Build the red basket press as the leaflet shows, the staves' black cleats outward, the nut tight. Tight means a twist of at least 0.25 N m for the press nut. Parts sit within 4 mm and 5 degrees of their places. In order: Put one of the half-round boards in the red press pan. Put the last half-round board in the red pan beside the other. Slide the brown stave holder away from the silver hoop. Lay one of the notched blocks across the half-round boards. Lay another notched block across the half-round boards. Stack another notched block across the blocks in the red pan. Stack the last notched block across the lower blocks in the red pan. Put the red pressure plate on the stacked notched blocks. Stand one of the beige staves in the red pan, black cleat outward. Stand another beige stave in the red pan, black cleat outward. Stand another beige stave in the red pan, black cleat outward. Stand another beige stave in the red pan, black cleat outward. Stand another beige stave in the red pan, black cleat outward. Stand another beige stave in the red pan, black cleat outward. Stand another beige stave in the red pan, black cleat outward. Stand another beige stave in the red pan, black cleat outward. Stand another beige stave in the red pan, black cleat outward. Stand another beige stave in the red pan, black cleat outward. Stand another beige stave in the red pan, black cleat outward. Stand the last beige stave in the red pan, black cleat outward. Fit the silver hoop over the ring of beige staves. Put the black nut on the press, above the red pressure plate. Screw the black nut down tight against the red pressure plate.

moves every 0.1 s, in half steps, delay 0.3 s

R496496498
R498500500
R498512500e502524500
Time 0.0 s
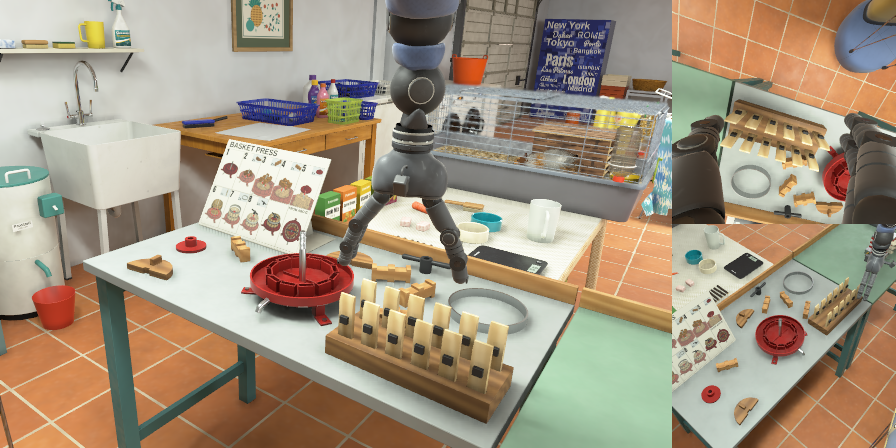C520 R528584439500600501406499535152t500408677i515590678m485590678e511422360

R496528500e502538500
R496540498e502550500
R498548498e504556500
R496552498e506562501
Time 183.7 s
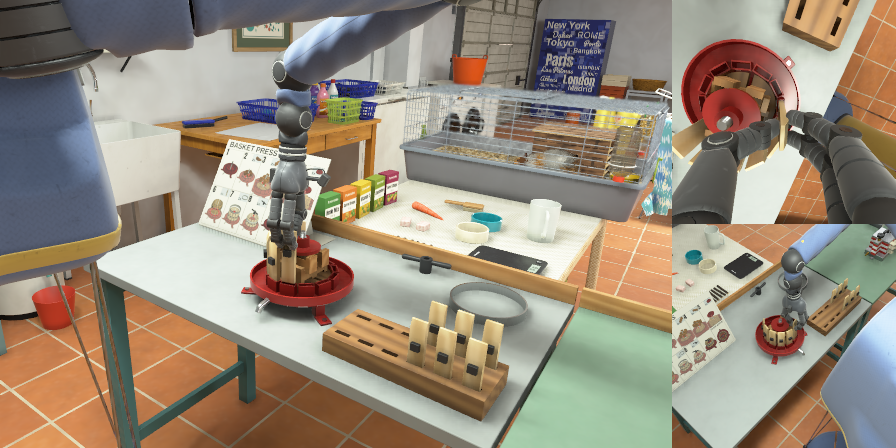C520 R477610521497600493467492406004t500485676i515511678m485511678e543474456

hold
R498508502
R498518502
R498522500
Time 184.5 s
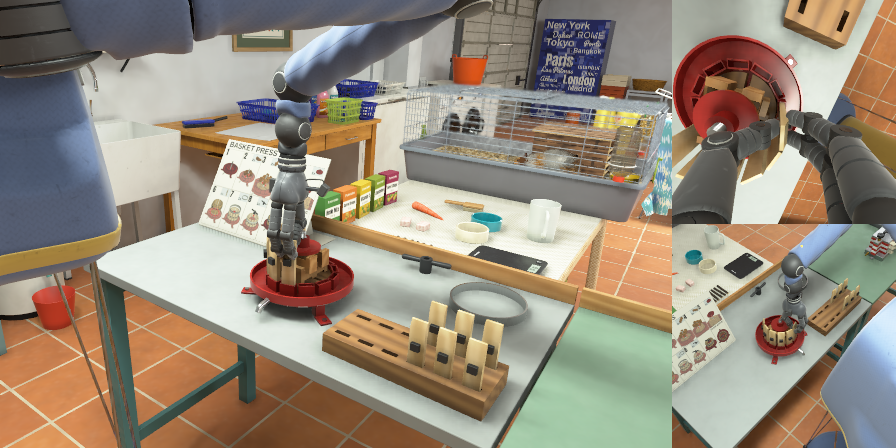C520 R477615521498600494467493406004t500485676i515511678m485511678e543478457

R496496500t500521490i500484493m500483492
R496494498t500507497i500494498m500494498
R496488500t500499500i500501500m500501500
R496480500t500498500i500502500m500502500e501482494
R498454500t500497500i500503500m500503500
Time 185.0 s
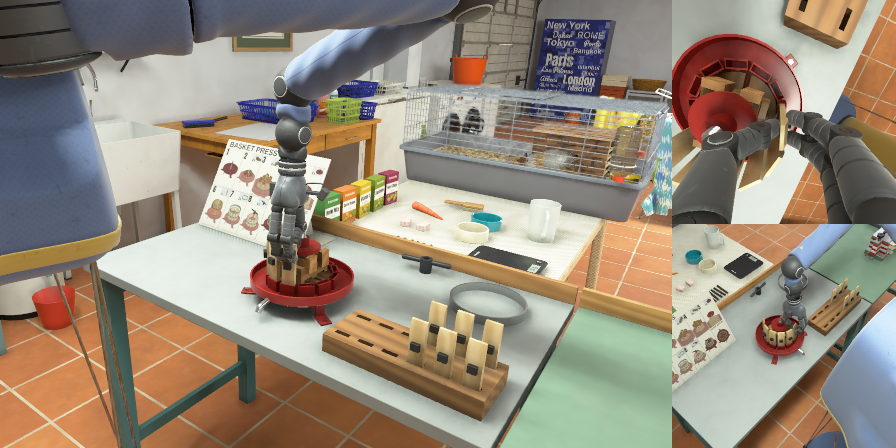C520 R477617521498600494467493406004t500485676i515511678m485511678e543479457

R502430498t500497500i500504500m500504500
R515420490500502500500t500493500i500508500m500508500
R533426477500504500500t500495500i500507500
R559454460498506500500t500497500e523466422
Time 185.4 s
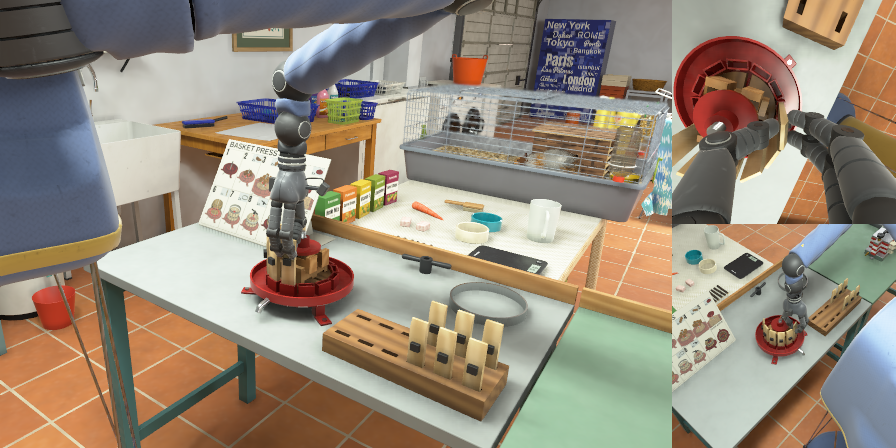C520 R477612521498600494467493406009t500482677i515514678m485514679e543475456

R582484449498508500500e530488407
R597508440500510500500e534504393
R604516435500512500500e530510391
R602518435500512500500e526514390
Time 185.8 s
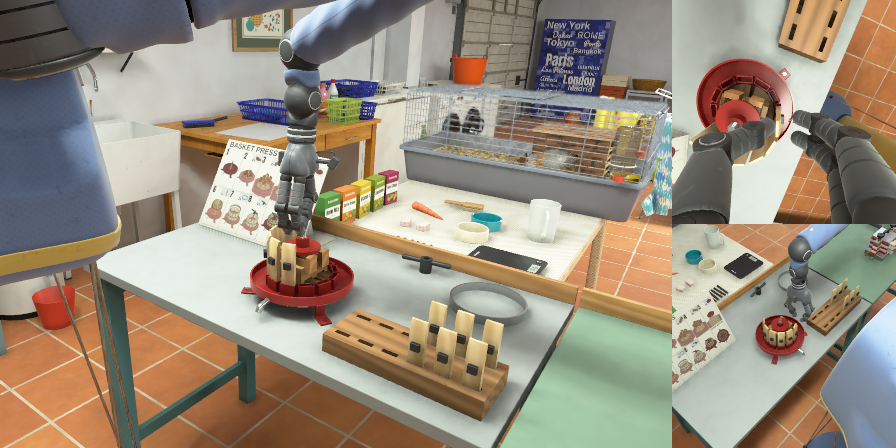C520 R484598516498600494464494407022t500477677i515521678m485521679e546465444

R602518435500510498500e522516394
R602520435500510498500e515514401
R604520433500512498500
R604518433500512498500
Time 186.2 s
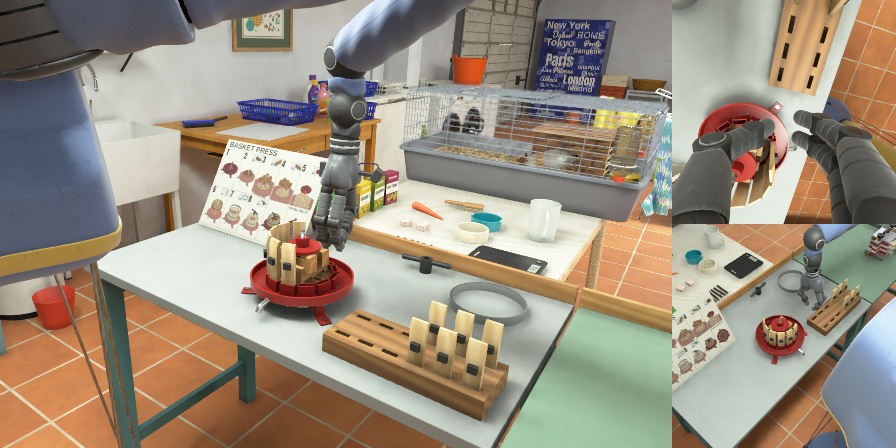C520 R506601503497600495457494410023t500477677i515522678m485522679e552466421

R604518435500510498500
R599520436498510498500e502518426
R593522440498510498500e499512436
R573524454500508498500
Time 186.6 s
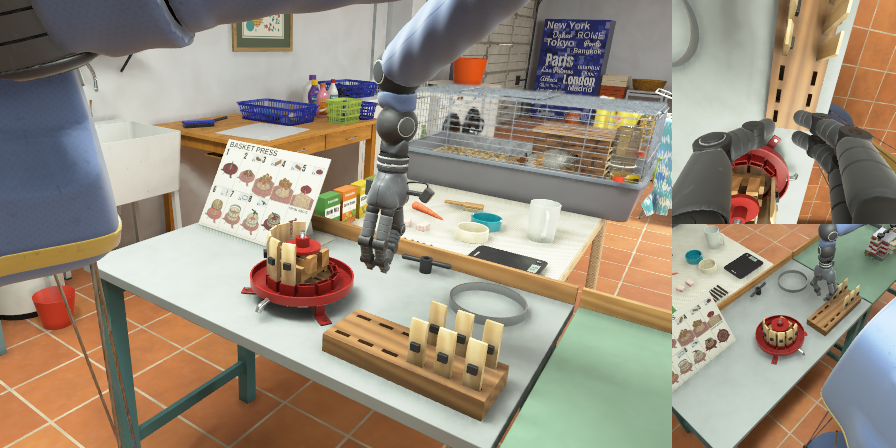C520 R529605489496600495450494414023t500477677i515522678m485522679e555469400

R552524465500506498500
R528518481
R509510493
R500502500
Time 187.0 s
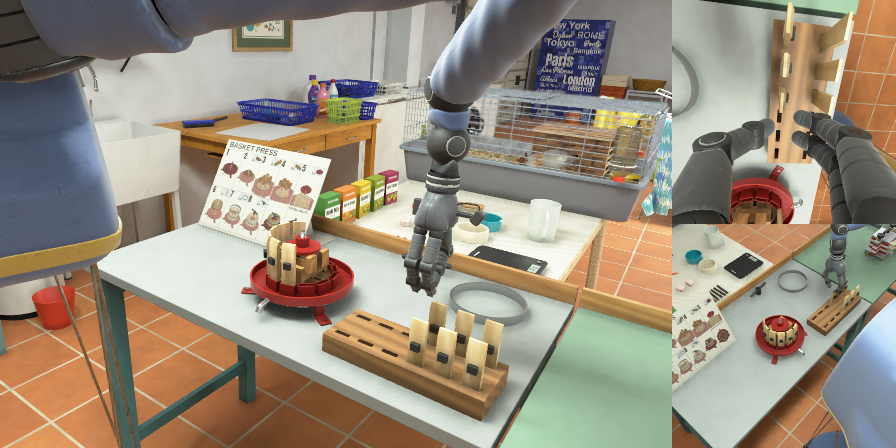C520 R549611477496600495444494417023t500477677i515522678m485522679e555473385

hold
hold
hold
hold
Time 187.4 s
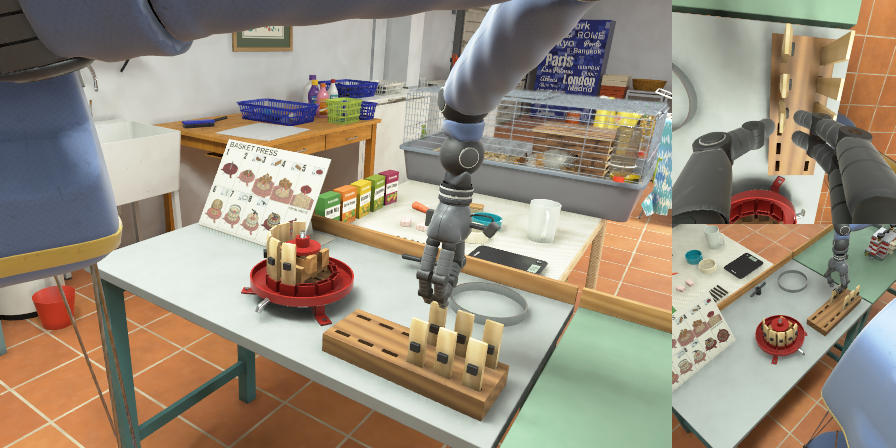C520 R554614474496600495443494418023t500477677i515522678m485522679e555475383

R496508502500502500500
R494518503
R494524501
R494524501e504532496
R496526500e505546490
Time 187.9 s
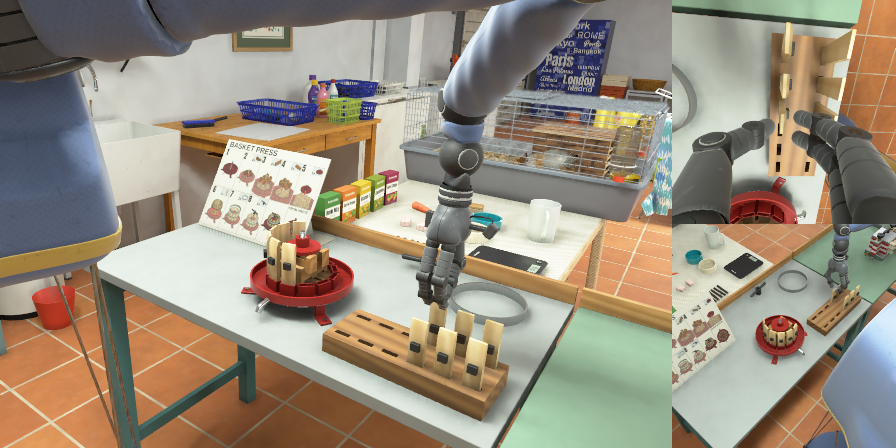C520 R553616474497600495442494419023t500477677i515522678m485522679e555475383

R496526500e505542494
R498524500
R496518500
R498508500
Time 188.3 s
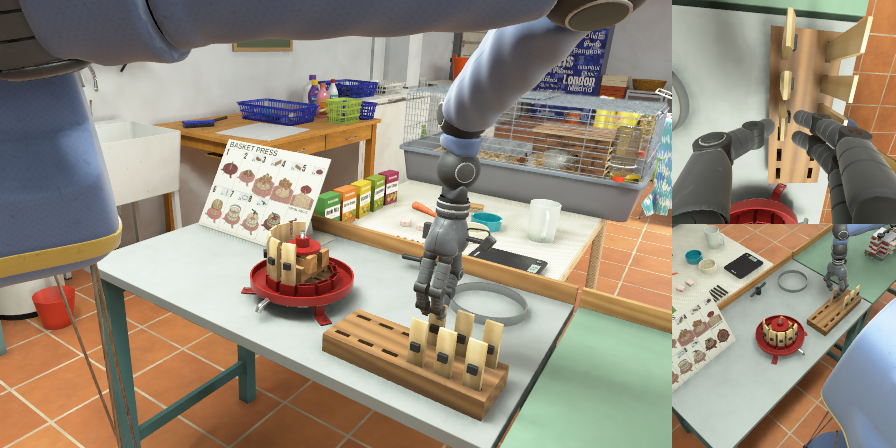C520 R553622474496600495442494419023t500477677i515522678m485522679e556481384

hold
R496498500
R496498502
hold
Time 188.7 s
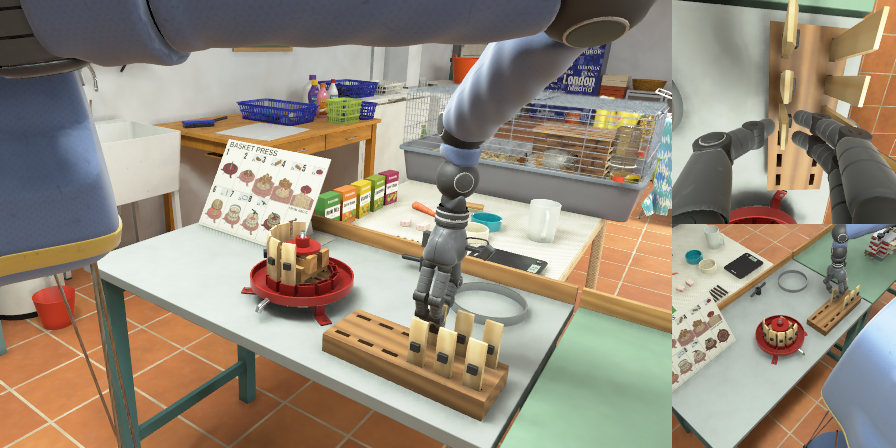C520 R553625474496600495442494419023t500477677i515522678m485522679e556485384

hold
Rt500505500i500495500m500494500
hold
Rt500505500i500495500m500494500
Rt500505500i500494500m500494500
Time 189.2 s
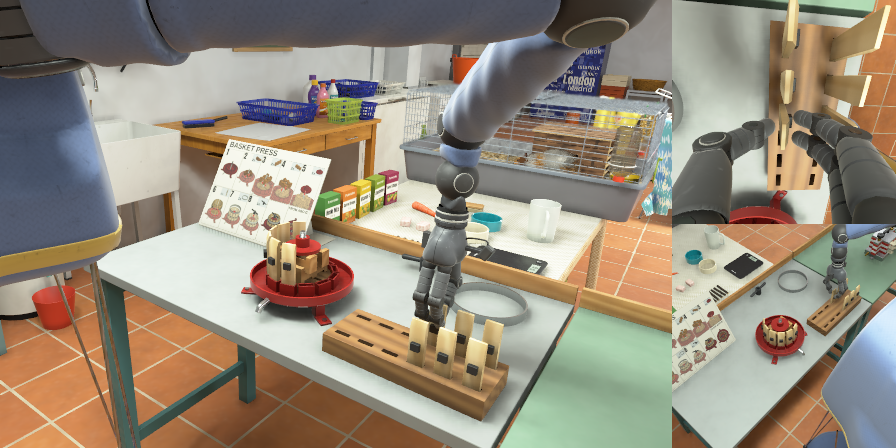C520 R553625474497600495442494419023t500477677i515522678m485522679e556485384

Rt500505500i500495500m500494500
Rt500505500i500494500m500494500
Rt500500499i500498500m500498499
Rt500510496i500492497m500491496
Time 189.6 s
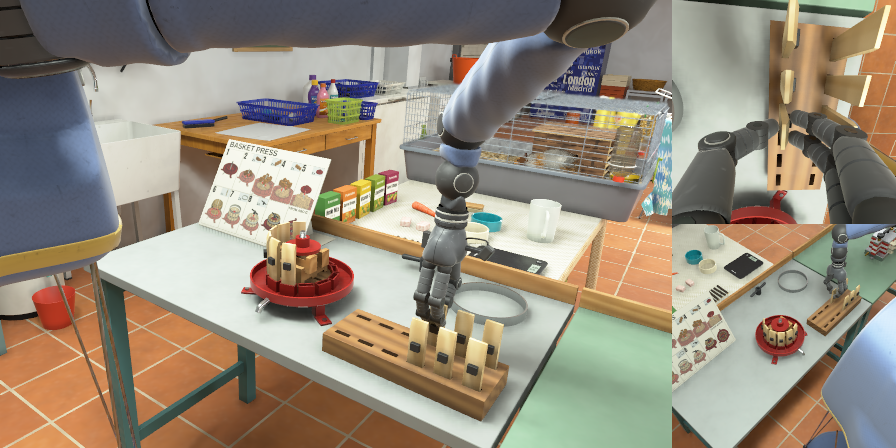C520 R553625474497600495442494419011t500482677i515516678m485515679e556485384

Rt500521490i500484493m500483492
Rt500529485i500479489m500478489
R498494500m500478489
R498490500i500478489m500477489
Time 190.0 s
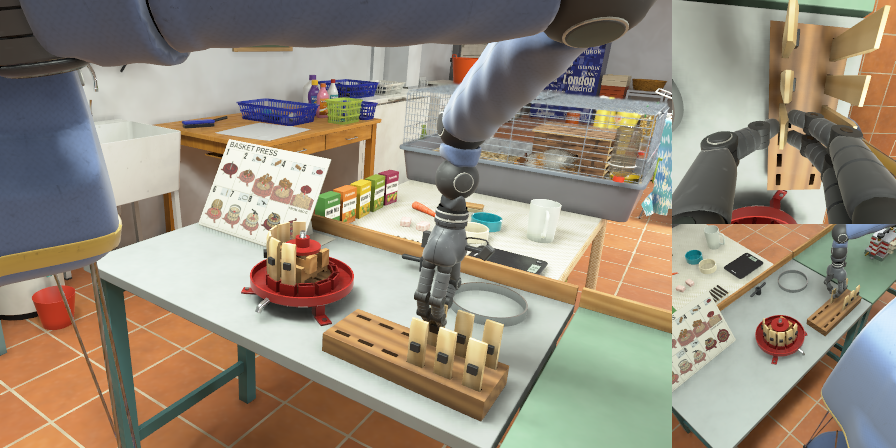C520 R553625474497600495442494419007t500484677i515513679m485513679e556485384

R496476500
R496452502i500479490
R491426505
R485408510500496500500e493450491
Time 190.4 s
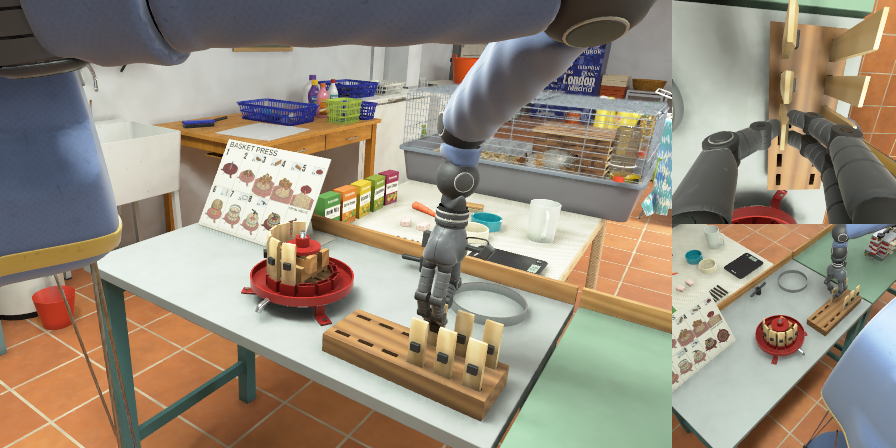C520 R553625474497600495442494419004t500486676i515512678m485512678e556485384

R465410522498488500500
R441422542498480500500
R419442558498472502500
R404456570498468502500e499470580
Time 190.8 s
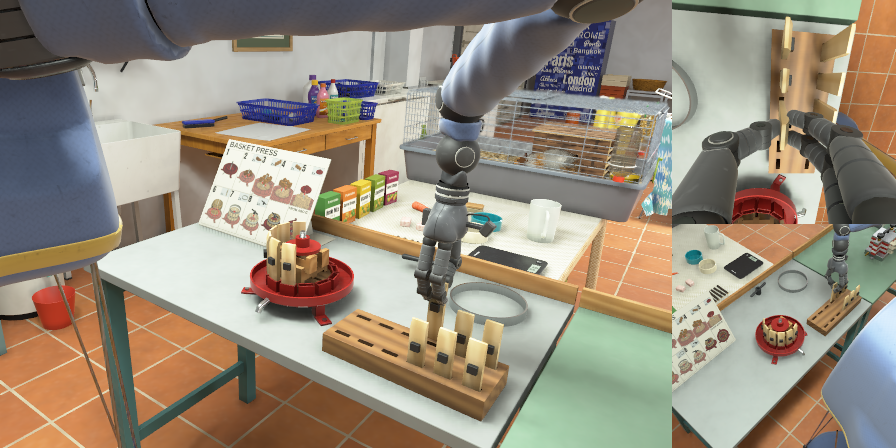C520 R552611475497600496443495418004t500486676i515512678m485512678e555478381

R398464571498466502500e498474590
R397464573498464500500e493472598
R398464571498464500500e489474601
R394464571498464502500e485476601
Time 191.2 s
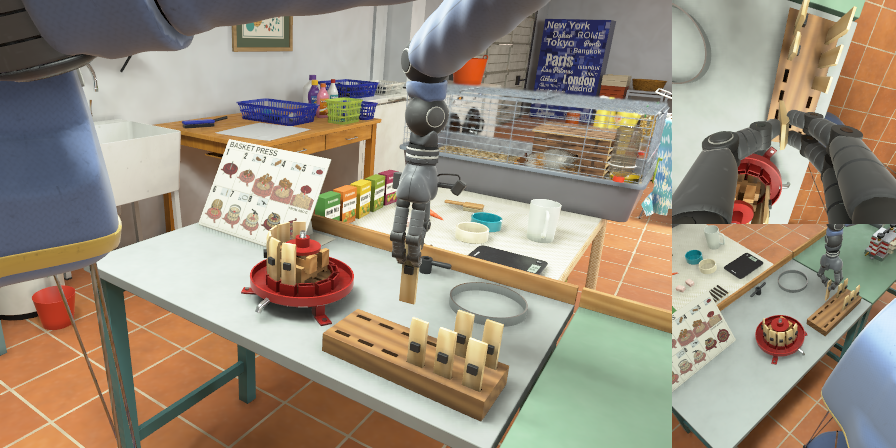C520 R536598486498600494459494409004t500486676i515512678m485512678e555469393

R396464571500466502500e479476602
R396466573500464502500e475474604
R400472572500466502500e464460607
R409484563498470502500e454450606
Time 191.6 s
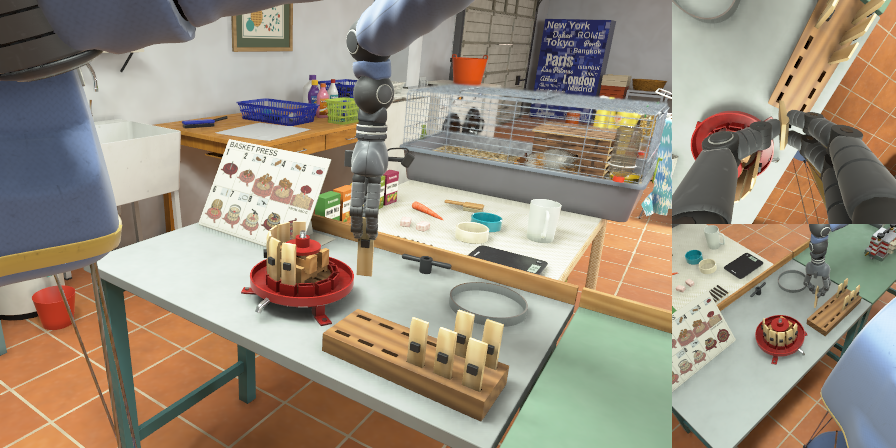C520 R515591501500600493485493401004t500486676i515512678m485512678e552462415

R428510549498476500500e466478587
R450548533500484500500e485526567
R474574517502490502500e501556542
R491582505e510564523
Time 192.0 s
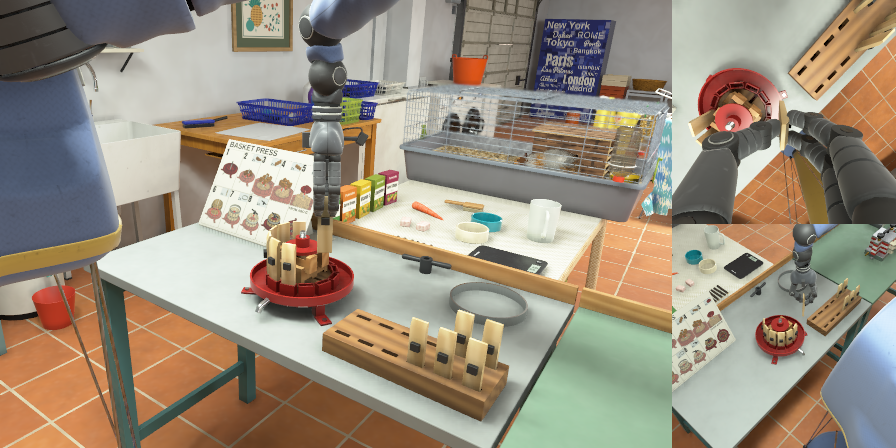C520 R494586515501600492509491401004t500486676i515512678m485512678e544453440

R498566500
R496538500
R496514500
hold
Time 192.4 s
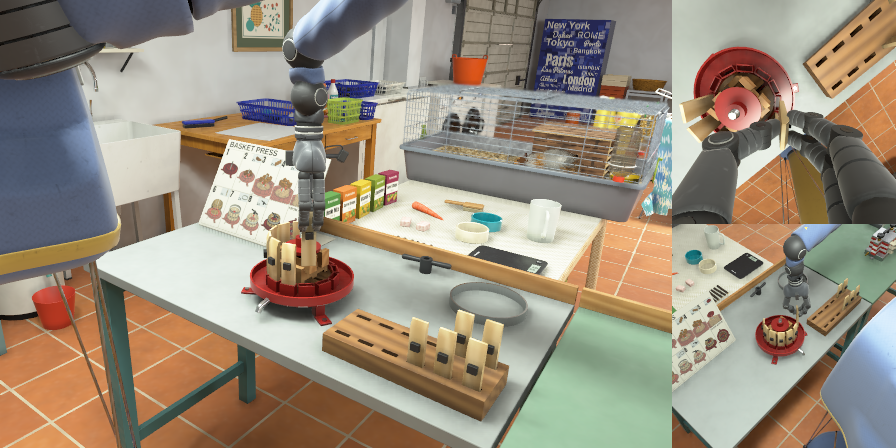C520 R488600520502600491518491402004t500486676i515512678m485512678e542461451

hold
hold
hold
hold
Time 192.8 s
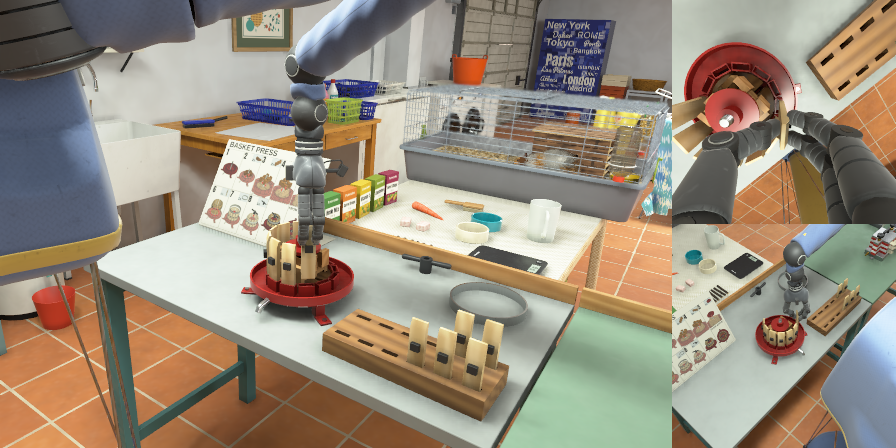C520 R487605520501600492518492402004t500486676i515512678m485512678e543465452

hold
hold
R494496503
R491498505500498500500
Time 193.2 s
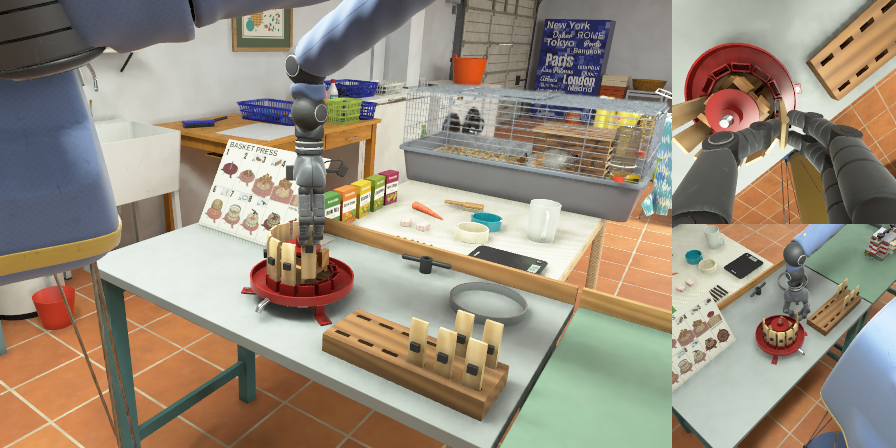C520 R488605520501600492518492402004t500486676i515512678m485512678e543465452

R493500505
R496504504502498500500
R496512502
R496520500
R496524500
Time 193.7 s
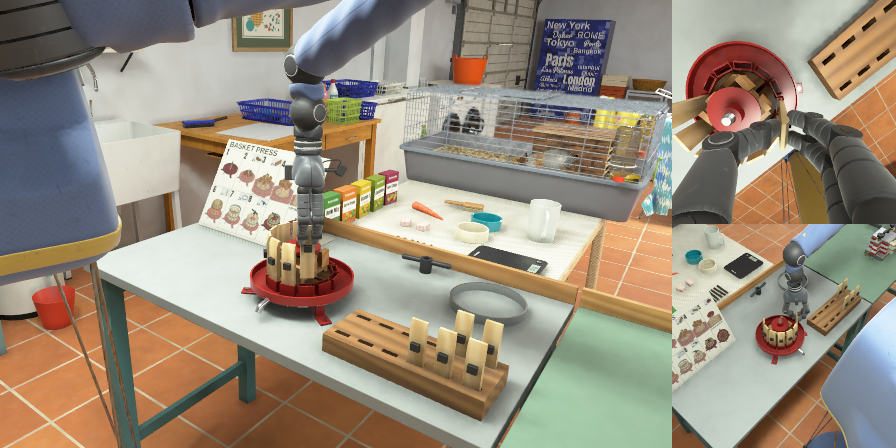C520 R487605520501600492519492402004t500486676i515512678m485512678e542465453

R496524500
R498514502
hold
R496498500
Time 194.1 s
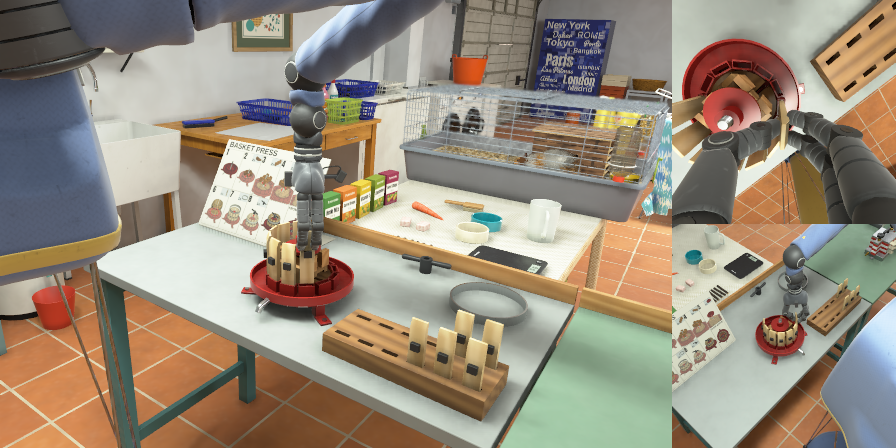C520 R487610520501600493519493402004t500486676i515512678m485512678e543469453

hold
R496500500
R496508502
R498518502
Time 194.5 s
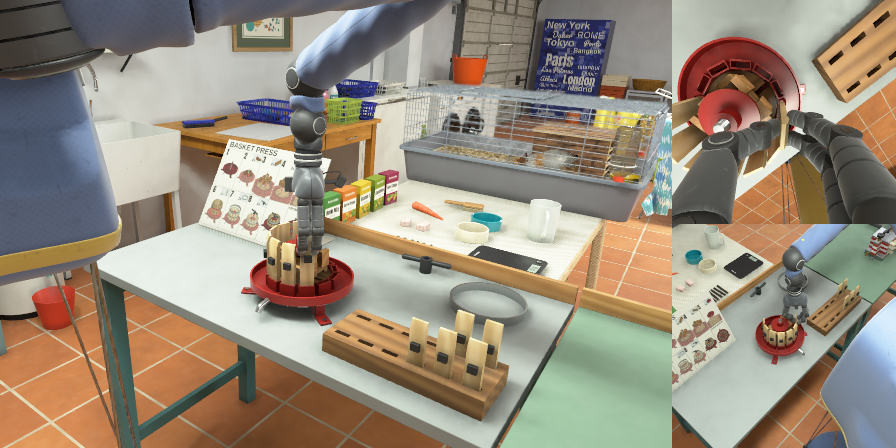C520 R487612520501600493519493402004t500486676i515512678m485512678e543470454

R498522500
R498518500
R498508502
hold
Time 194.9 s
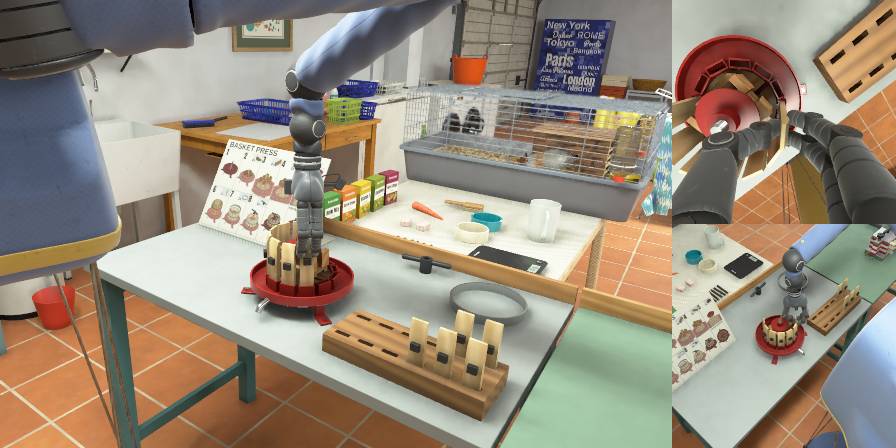C520 R487614521501600493519493402004t500486676i515512678m485512678e543472454

hold
R498496498t500521490i500483493m500483493
R498494498t500507497i500494498m500494498
R498490498t500499500i500501500m500501500e498490498
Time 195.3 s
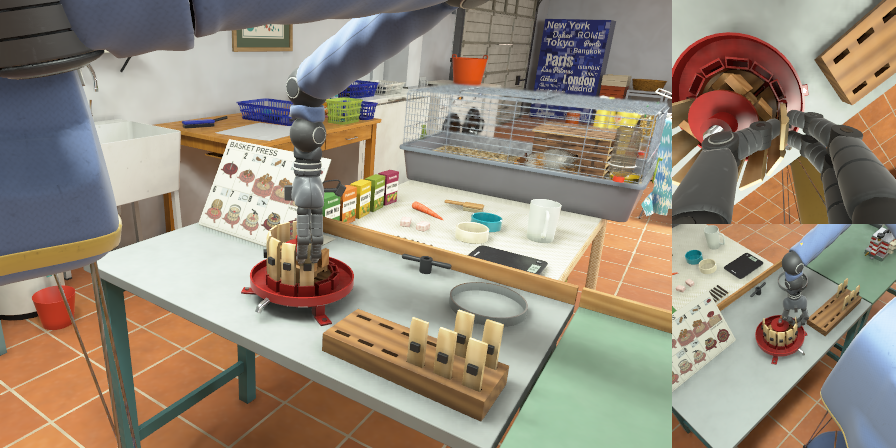C520 R487617521501600493519493402004t500486676i515512678m485512678e543474455

R496482500t500498500i500502500m500502500
R498460500t500497500i500503500m500503500
R500440496t500496500i500504500m500504500
R510430483500506500500t500493500i500507500m500508500
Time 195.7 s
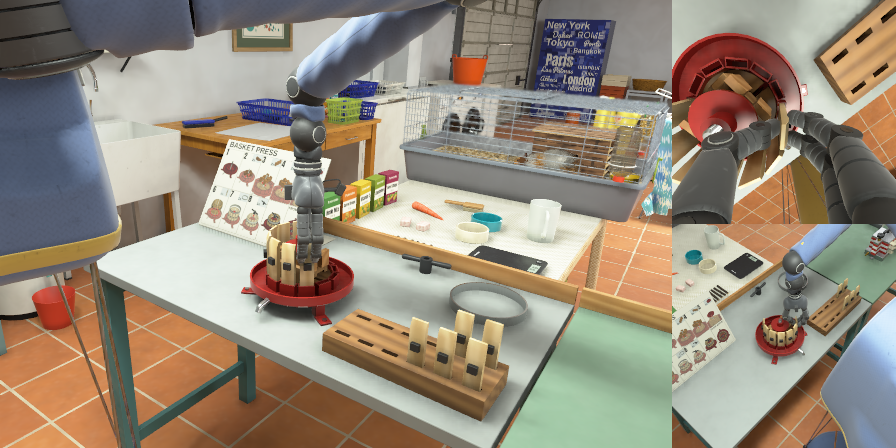C520 R487616520501600493519493402006t500485676i515513678m485513679e543473455

R524434468500512500500t500495500m500506500
R544458446498520500500
R560484430500526500500e531494401
R569506419500530500500e534506387
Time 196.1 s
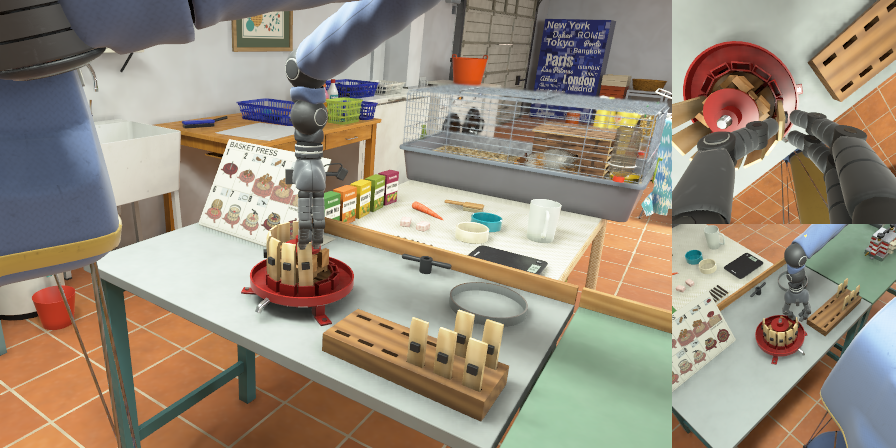C520 R488605519501600493517493402015t500480676i515518678m485517679e543465450

R574514413500532500500e531514383
R574516411500534500500e525520380
R572516411500532498500e521522378
R574516409500532498500e513522381
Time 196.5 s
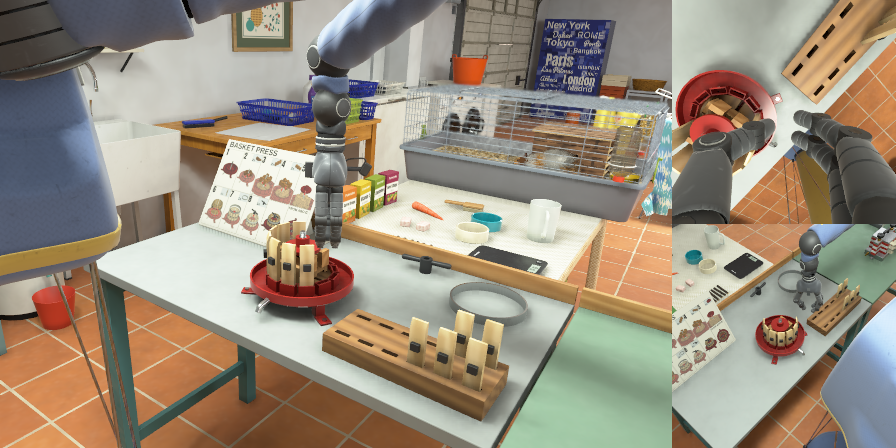C520 R500601505500600494500494400022t500477676i515522678m485521679e549462430

R574516411498534498500e509518382
R574516411500534500500e503524380
R572518411500532500500e499526381
R570520415500530498500e493524395
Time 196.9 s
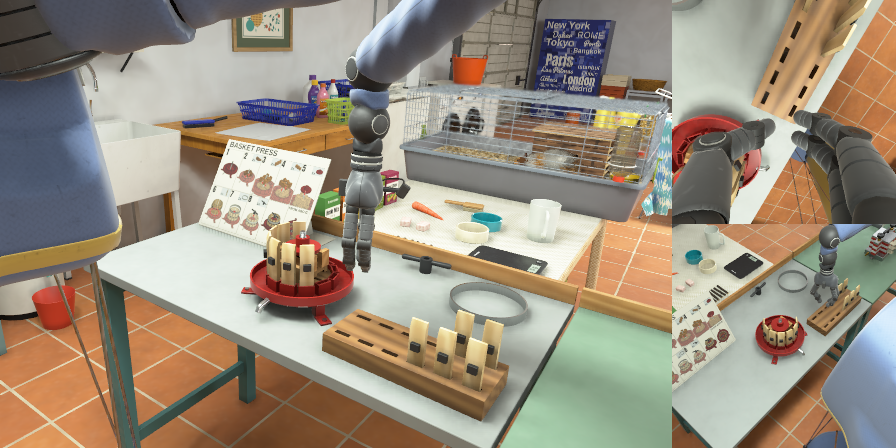C520 R517605486498600494476494403022t500477676i515522678m485521679e554466404

R565522421498530498500e493542399
R549522439498522498500e495556417
R535524458500516498500
R518518478500508498500
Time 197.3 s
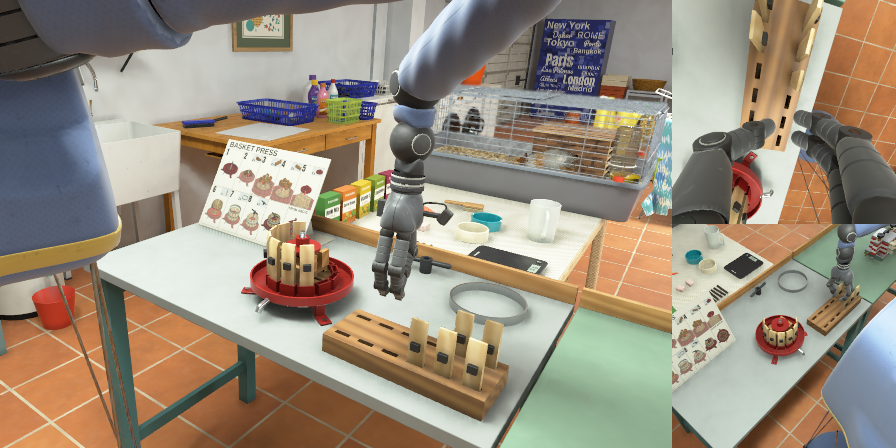C520 R533609468497600495454494412022t500477676i515522678m485521679e554471379

R505508492
hold
R496498502
hold
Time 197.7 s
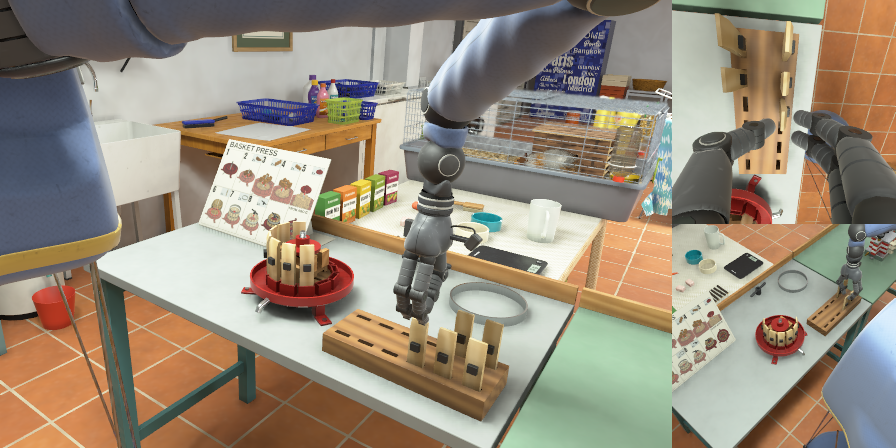C520 R542614458496600496443495418022t500477676i515522678m485521679e553479366

R498498500500502500500
hold
hold
hold
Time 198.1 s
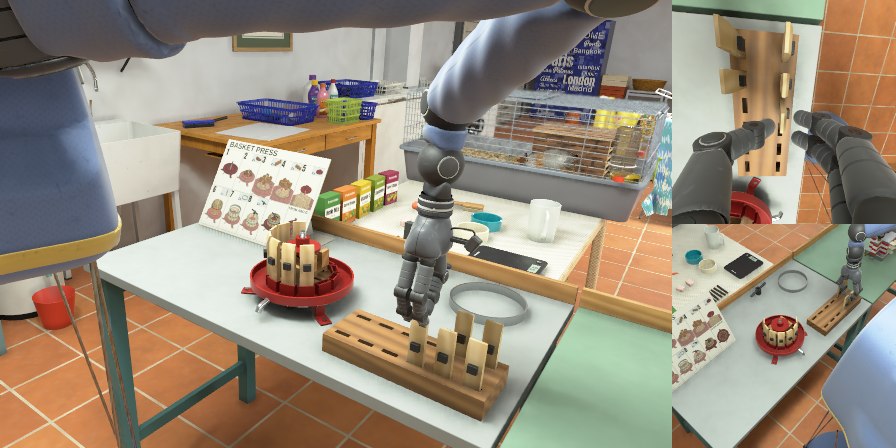C520 R542615458497600496443495418022t500477676i515522678m485521679e553479366

hold
R496506502
R494516501
R494522501
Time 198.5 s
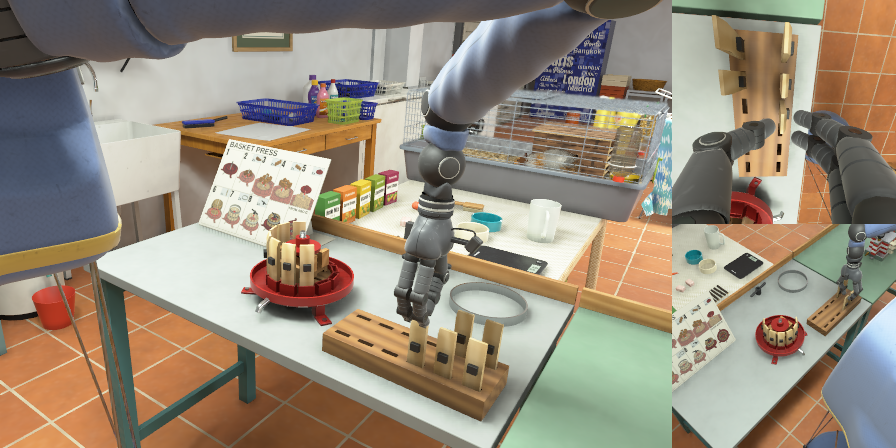C520 R542615458497600496442495419022t500477676i515522678m485521679e553479366

R496522502
R496524500
R496524500
R498522500
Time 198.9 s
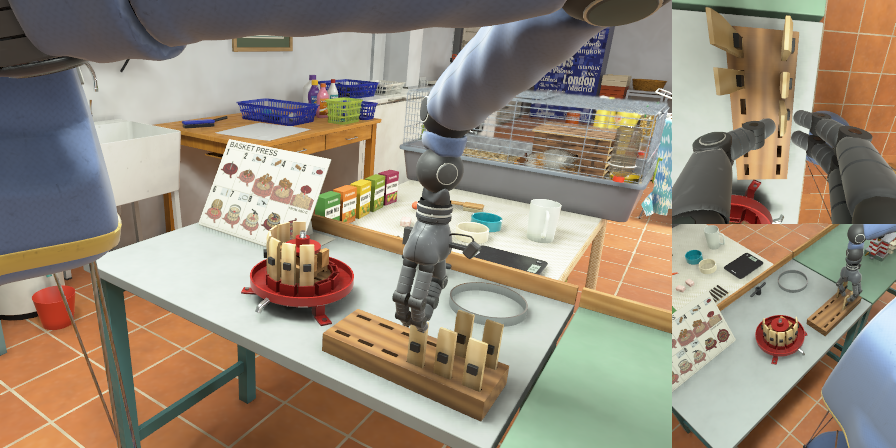C520 R542618458497600496442494419022t500477676i515522678m485521679e553481367

R498518500e500526496
R496510500e500520498
Re499512494
hold
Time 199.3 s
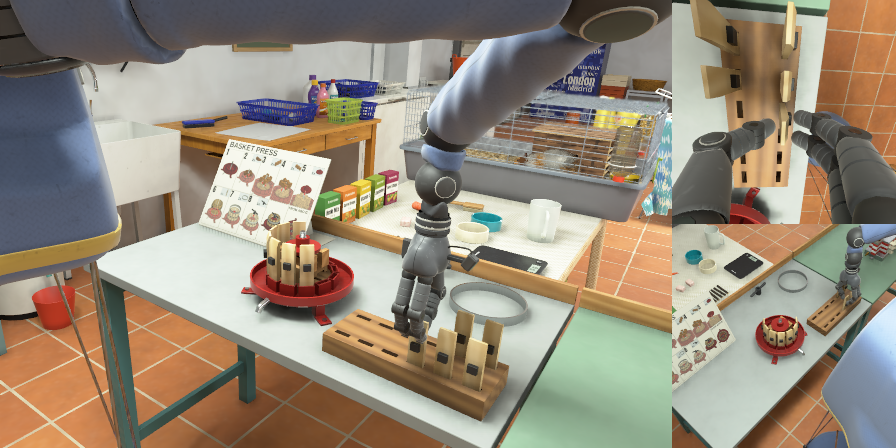C520 R542624458497600496442494419022t500477676i515522678m485521679e554484368

hold
hold
hold
Rt500505500i500494499m500494499
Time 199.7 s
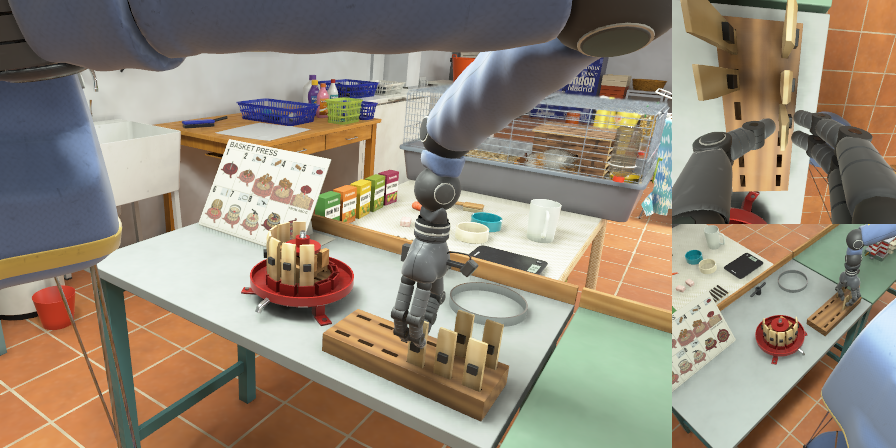C520 R541626458497600496442494419022t500477676i515522678m485521679e554487368

hold
Ri500494500m500494500
Rt500505500i500495500m500495500
Rt500505500i500496500m500495500
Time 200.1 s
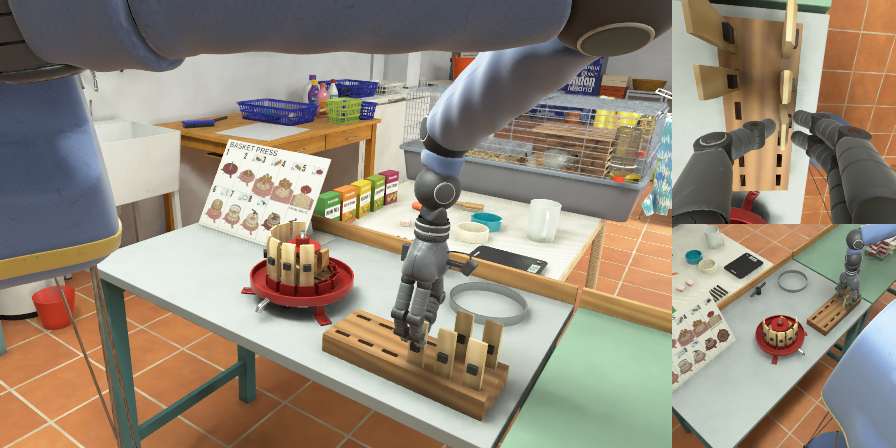C520 R541625458497600496442495419018t500479676i515520678m485519678e554487368

Ri500495500m500495500
Rt500501500i500499500m500499500
Rt500510495i500492496m500492496
Rt500521490i500485493m500484493
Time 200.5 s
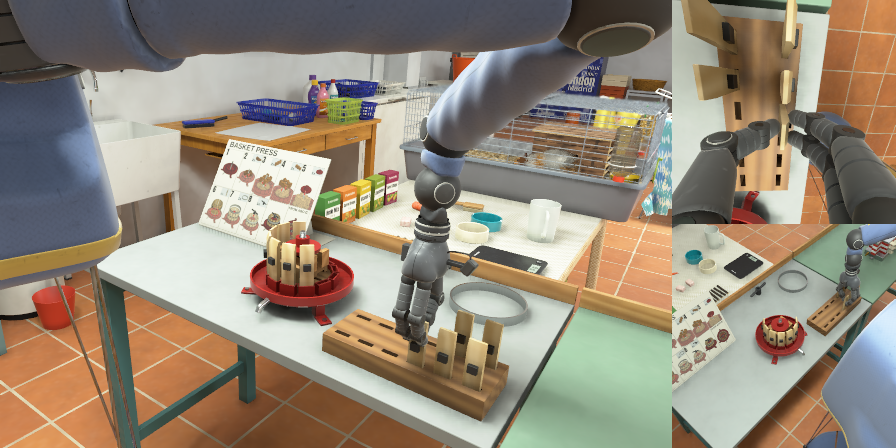C520 R541625458497600496442495419008t500484677i515514678m485514678e554487368

Rt500528485i500479490m500478489
R498496502m500479490
R498492502i500479491m500478490
R498476502
R496452502
R493428505500496500500
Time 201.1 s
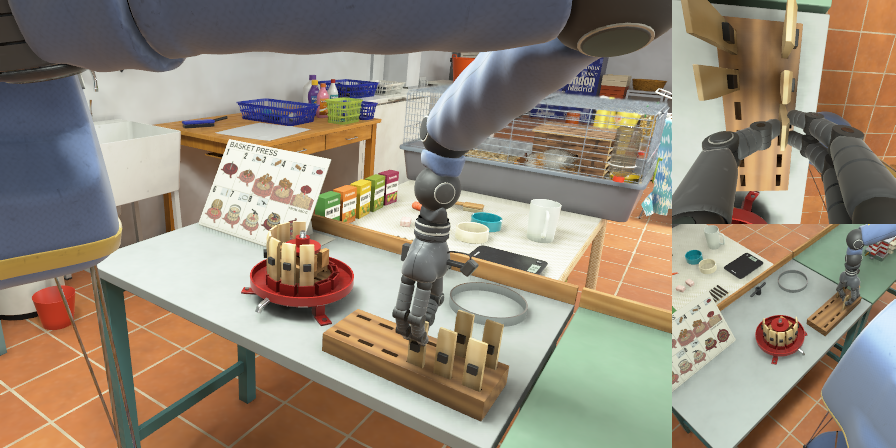C520 R542625458497600496442495419004t500486676i515513677m485512678e554487368

R489406513500492500500e492454495
R476406534498482500500e498446520
R459422560498468500500e506456559
R445442585498454500500e510462592
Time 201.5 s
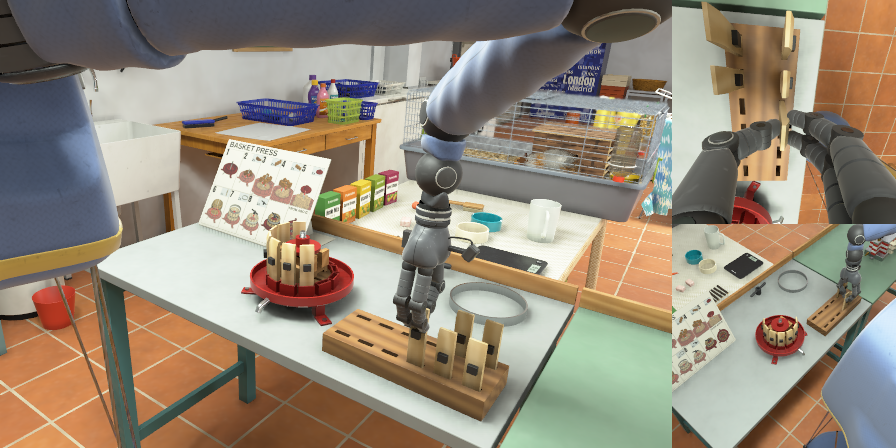C520 R541617458497600496443495418004t500486676i515513677m485512678e553483366

R435454598498446502500e510464610
R431464601498444502500e505466621
R428464605498442500500e501466625
R428462605500440500500e493470624
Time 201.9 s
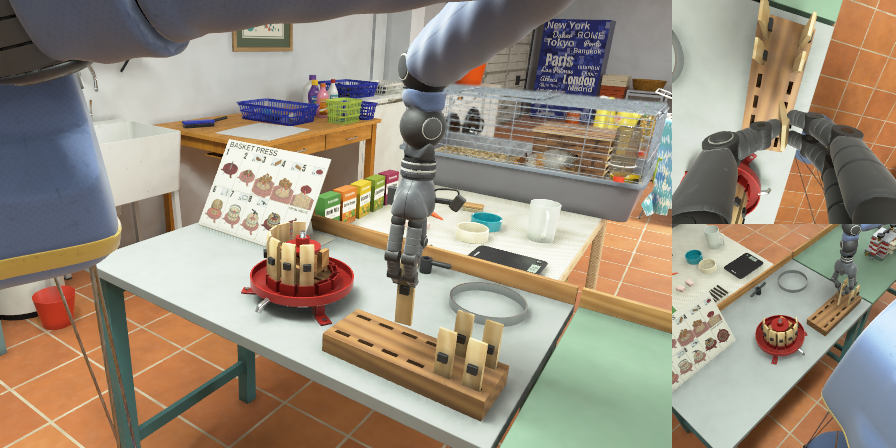C520 R534600469498600495462495408004t500486676i515513678m485512678e554472377

R427462603500440500500e485470621
R428464603500442500500e479468618
R428464603500442500500e473470618
R431470601500444500500e470476613
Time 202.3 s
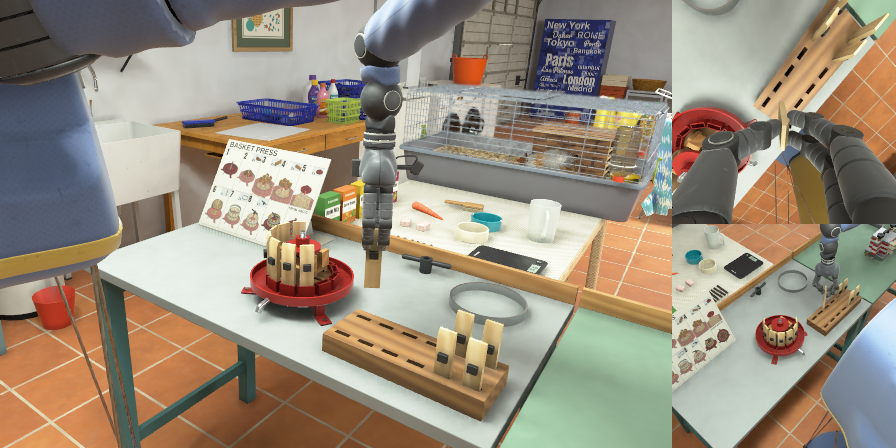C520 R519593491501600493504493400004t500486676i515513678m485512678e553464405

R436484594500448500500e468486605
R450514573500458500500e477508586
R465552546500472500500e489536565
R481576524500486500500e501556544
